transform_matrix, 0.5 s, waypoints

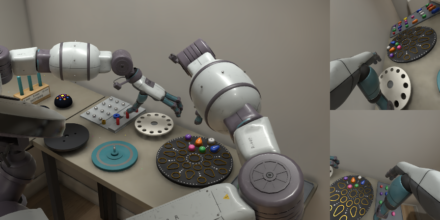R 791 27 279, 0 0 -100, 100 0 0, 119, tips 21 -14 152, 30 130 154, 6 130 155. L 805 377 76, 9 5 -99, -72 69 -3, 119, tips 22 40 134, 30 -155 134, 5 -156 135. Camera 20 -719 962, 51 67 -54, 80 -60 2
right matrix: 0.001 1.000 -0.001 0.791 1.000 -0.001 -0.001 0.027 -0.001 -0.001 -1.000 0.279; gripper: 0.119; thumb: 0.021 -0.014 0.152; index: 0.030 0.130 0.154; middle: 0.006 0.130 0.155
left matrix: -0.685 -0.722 0.093 0.805 -0.721 0.691 0.053 0.377 -0.103 -0.030 -0.994 0.076; gripper: 0.119; thumb: 0.022 0.040 0.134; index: 0.030 -0.155 0.134; middle: 0.005 -0.156 0.135

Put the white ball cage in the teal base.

right matrix: 0.001 1.000 -0.001 0.791 1.000 -0.001 0.000 0.028 0.000 -0.001 -1.000 0.279
left matrix: -0.684 -0.723 0.098 0.807 -0.722 0.690 0.049 0.377 -0.103 -0.037 -0.994 0.064; thumb: 0.022 0.040 0.133; middle: 0.006 -0.157 0.135
